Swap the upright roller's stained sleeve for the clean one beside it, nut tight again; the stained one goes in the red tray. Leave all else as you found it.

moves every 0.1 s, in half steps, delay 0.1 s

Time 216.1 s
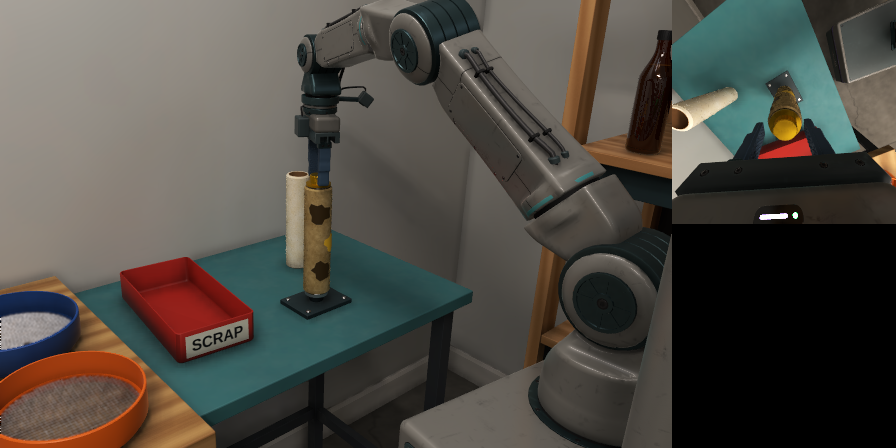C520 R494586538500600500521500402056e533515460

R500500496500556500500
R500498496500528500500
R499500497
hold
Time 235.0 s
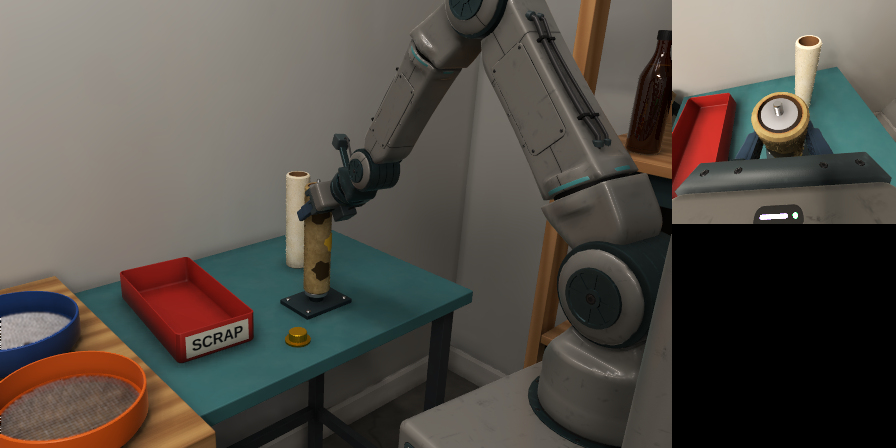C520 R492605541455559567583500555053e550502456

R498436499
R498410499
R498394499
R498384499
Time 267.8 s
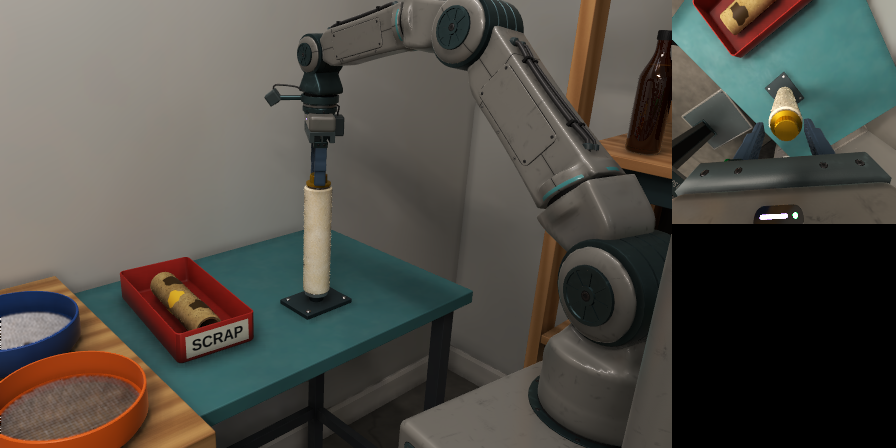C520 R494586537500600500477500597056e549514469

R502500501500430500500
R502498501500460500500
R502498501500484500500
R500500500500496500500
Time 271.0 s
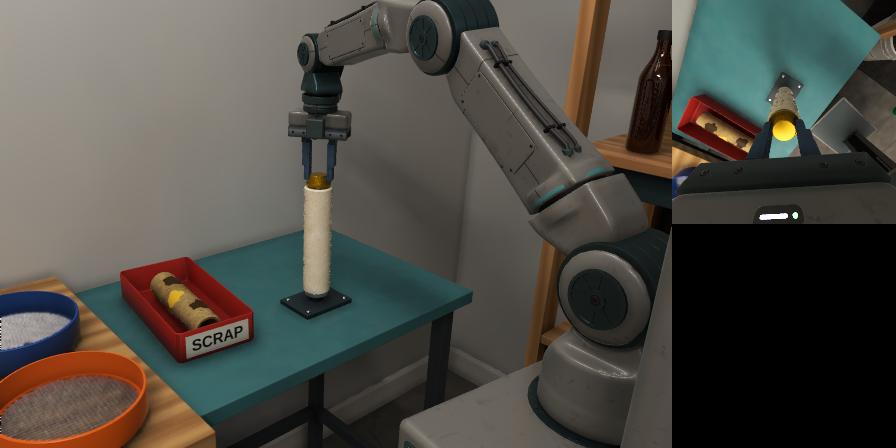C520 R495586538500600500592500461033e538513462

R500494493497610501500
R499494495499610502500
R499494495500610500500
R499494495500612500500
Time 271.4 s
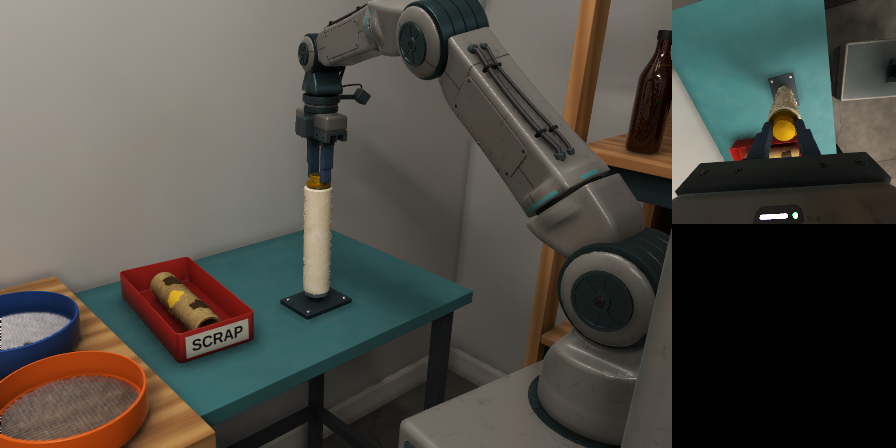C520 R495586538500600500539500408033e535514460

R498494496499612502500
R498494496499610502500
R498494496499610502500
R498494496499610502500
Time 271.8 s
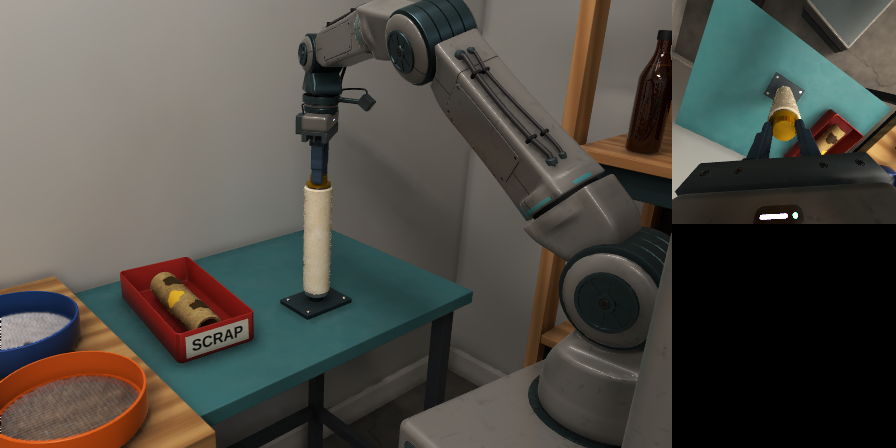C520 R495586537500600500473500404033e532515458

R497494498500606500500
R497494498500584500500
R497494498499556502500
R497494498499528502500
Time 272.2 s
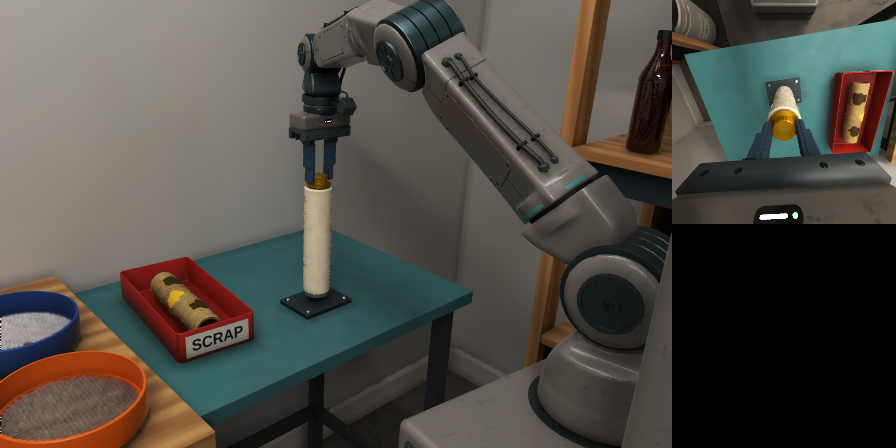C520 R495586537500600500418500443033e528517456

hold
hold
R497494498500500500523
hold
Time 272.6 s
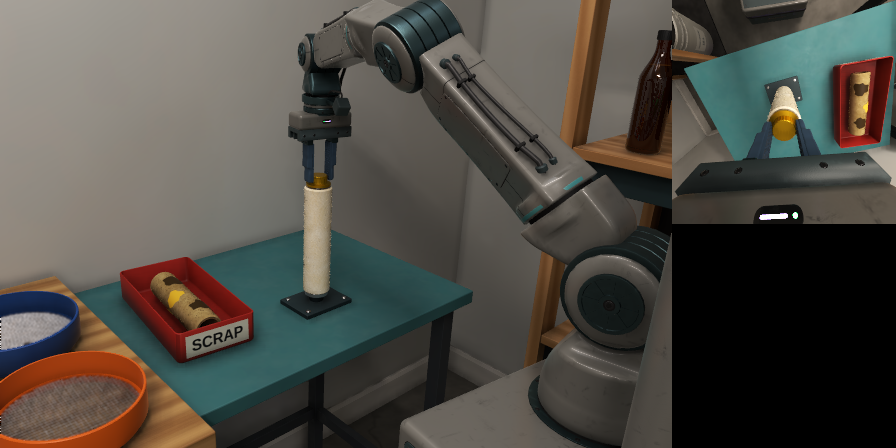C520 R494586537500600500415500447034e527517456

hold
R502500501499500502500
R502500501499498502500
R500502500500484500500
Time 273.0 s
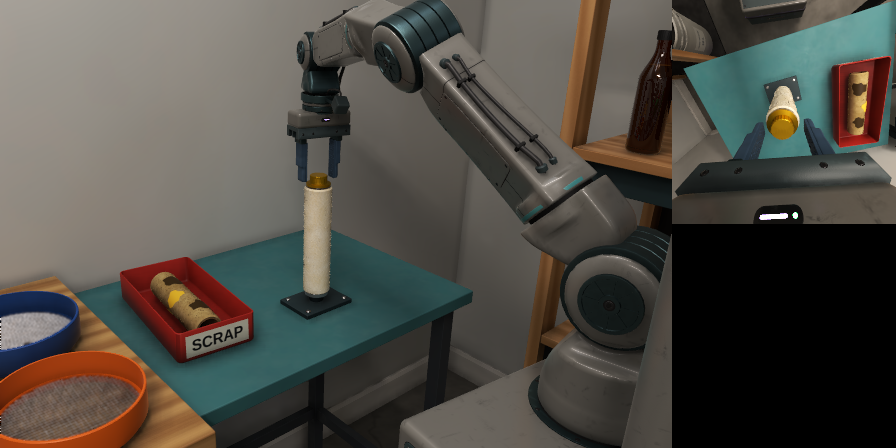C520 R494585537500600500415500447056e527517456

R500506500500464500500
R500506500500434500500
R503502499500408500500
R501498498502394501500
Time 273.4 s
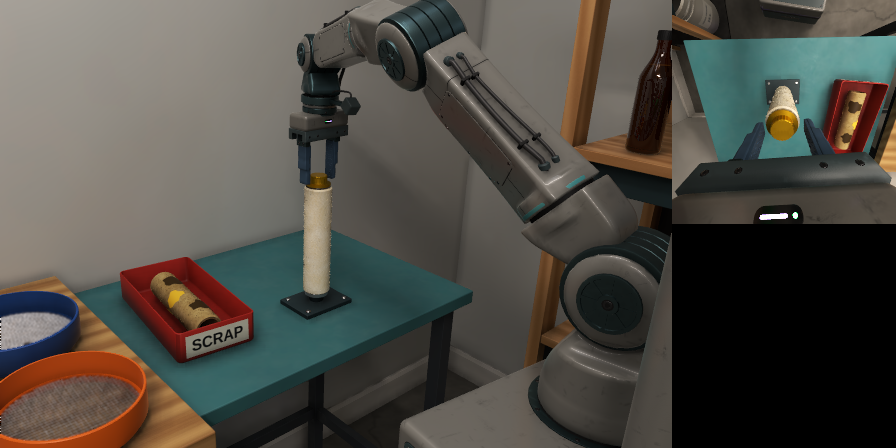C520 R494586537500600500437500422056e529516457

R500498500502390501500
R500498500500390500500
R500500500500392500500
R500500500500392500500
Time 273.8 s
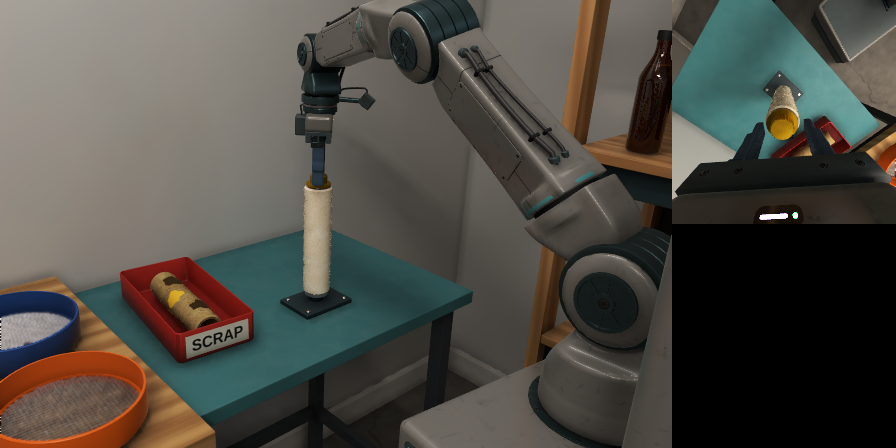C520 R494586537500600500509500400056e533515459

R500500500500392500500
R500500500500390500500
R500500500500390500500
R501498498502392501500
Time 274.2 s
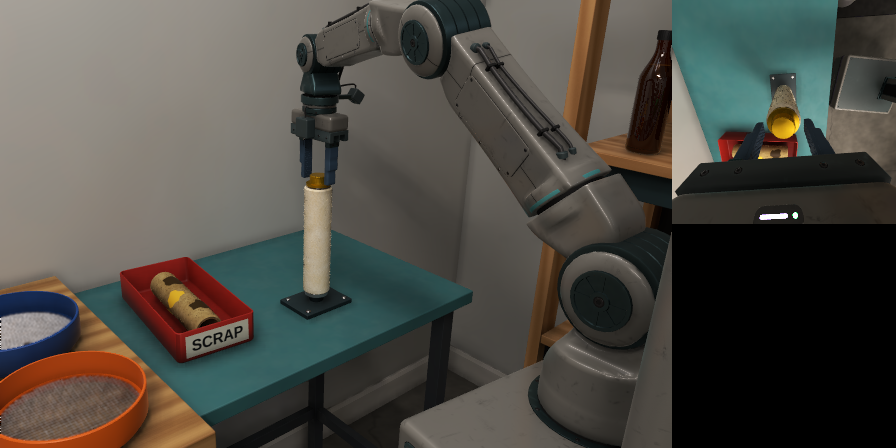C520 R494586537500600500576500435056e536514461

R500500500502392501500
R500500500500392500500
R500500500500392500500
R500500500500390500500
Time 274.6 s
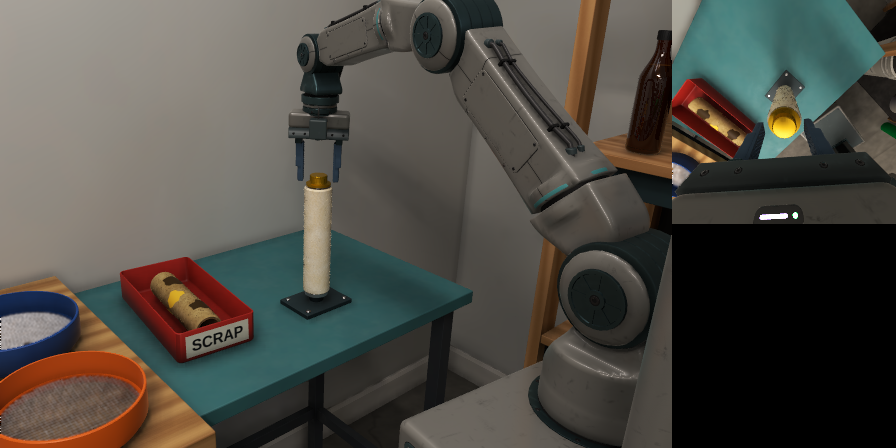C520 R494586537500600500600500506056e540513463

R500500500500390500500
R500500500500392500500
R500500500500392500500
R501500498500392500500
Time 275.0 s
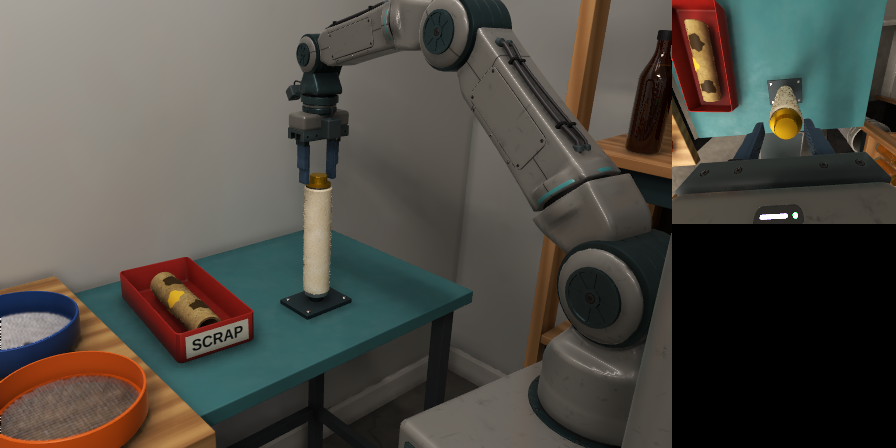C520 R494586537500600500560500580056e545513466

R500500500502390501500
R500500500502390501500
R500500500500392500500
R500500500500392500500
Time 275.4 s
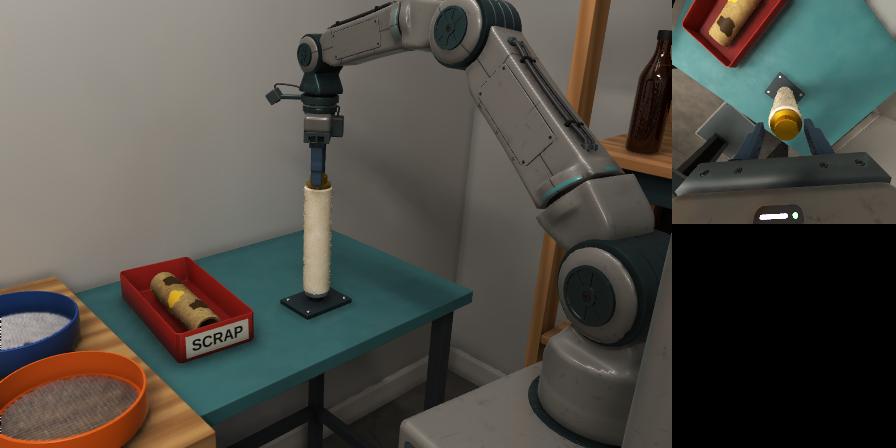C520 R494586537500600500496500600056e548513468

R500500500500396500500
R503500499502418501500
R502500501500444500500
R502500501500472500500
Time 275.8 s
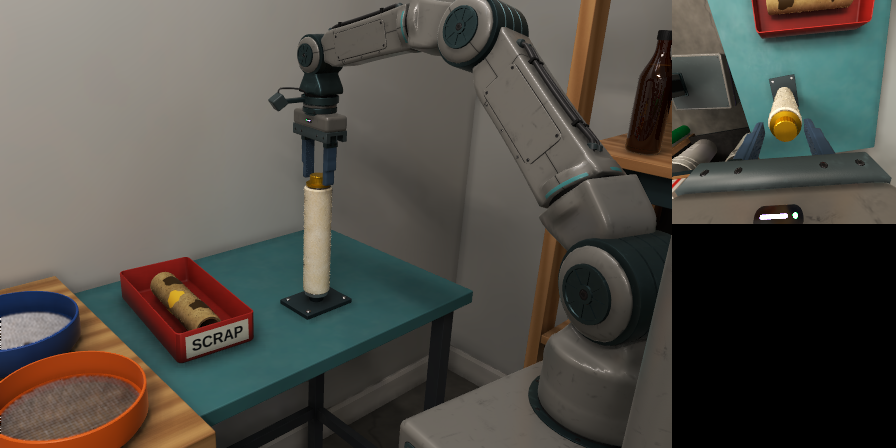C520 R494586537500600500436500577056e551514471

R501500503500490500500
hold
R500500500500500500460
R500500500500500500460
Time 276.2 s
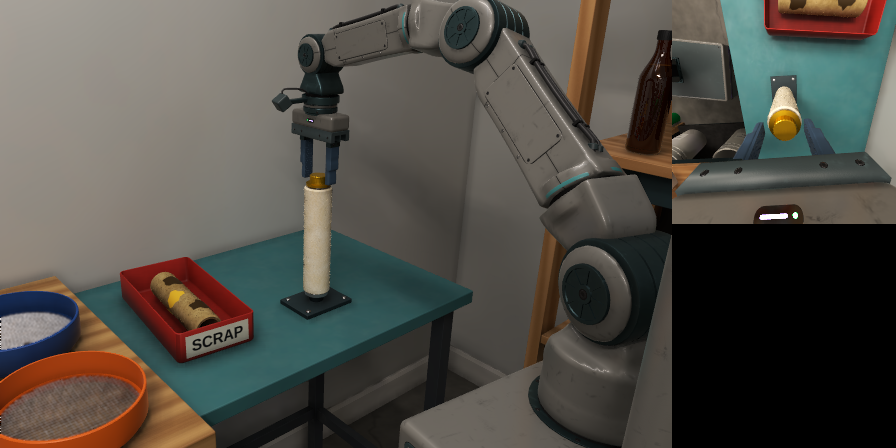C520 R494586537500600500430500572056e551515471

R501500498500500500460
R502500497500502500490
R502500497500502500490
R502500497500500500490
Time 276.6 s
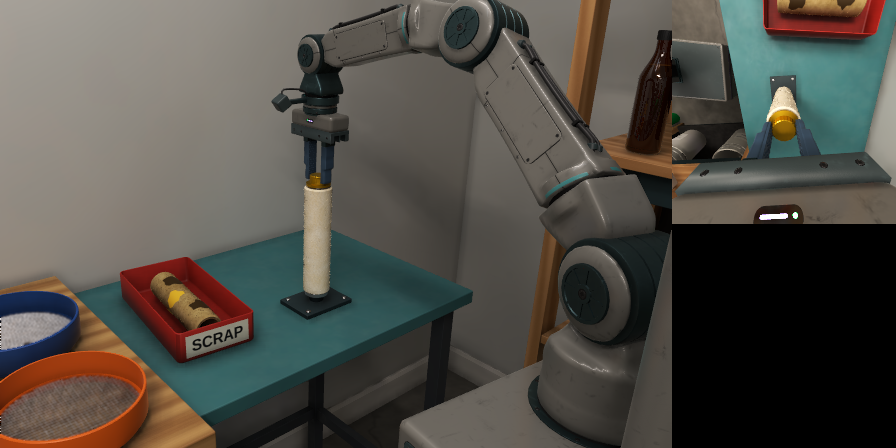C520 R494586537500600500431500572033e551515471

hold
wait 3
R502496497500516500500
R500494496498538499500
R500492496498568499500
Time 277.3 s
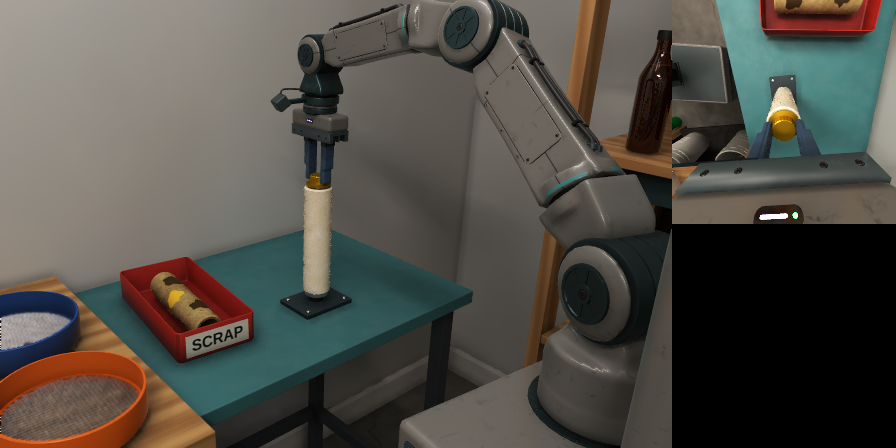C520 R494586537500600500436500576033e551514471

R500492496498594499500
R500492496498608499500
R502492497498610499500
R502492497498610499500
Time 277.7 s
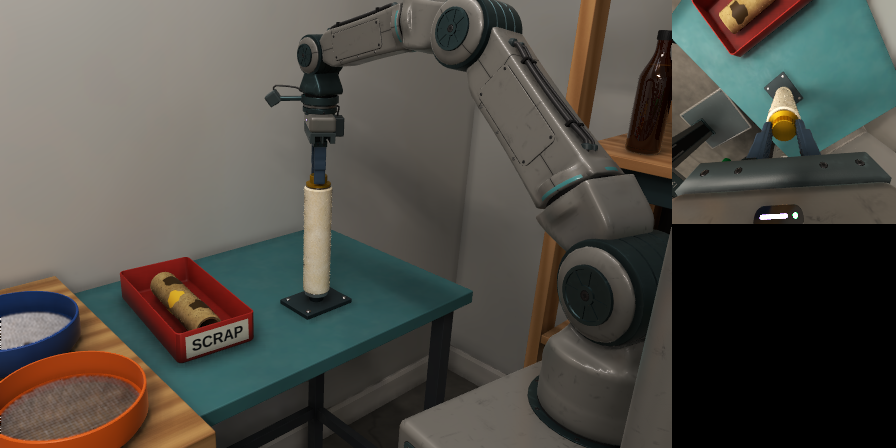C520 R494586538500600500495500600033e548514469

R502492497498612499500
R501492494498612499500
R501492494500610500500
R501492494499610502500
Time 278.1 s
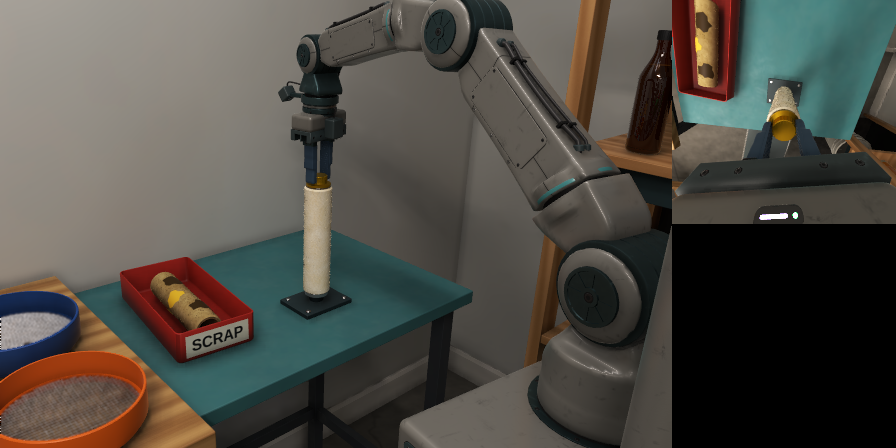C520 R494586538500600500566499575033e545513466

R501492494497612501500
R501492494497612501500
R501492494498610499500
R500492493498610499500
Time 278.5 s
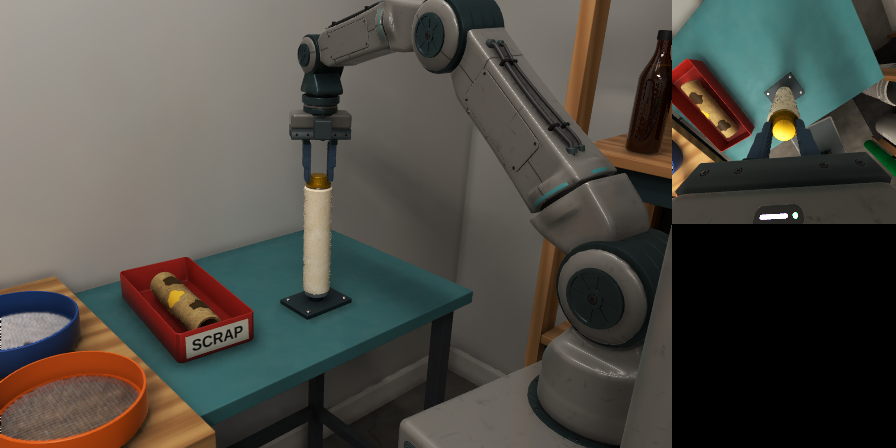C520 R494586538500600500600500508033e541513464

R499492495498610499500
R499492495498610499500
R499492495499612502500
R499492495499612502500
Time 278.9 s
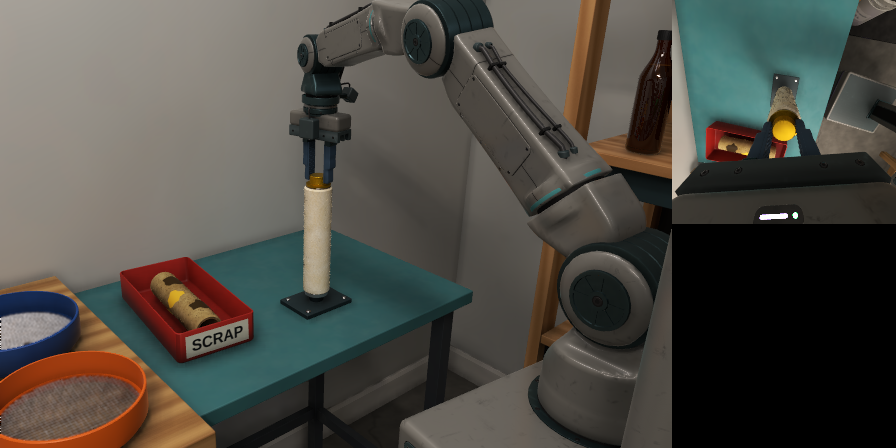C520 R495586538500600500577500437033e537514462

R499492495499610502500
R499492495498610499500
R498492496498610499500
R498492496500610500500
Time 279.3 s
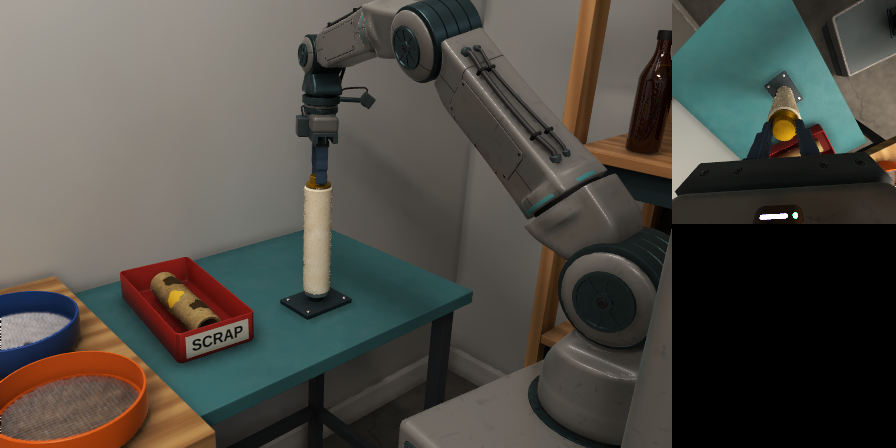C520 R495586537501600500511500401033e534514459

R498492496499612502500
R498492496499612502500
R498492496500606500500
R498492496500584500500
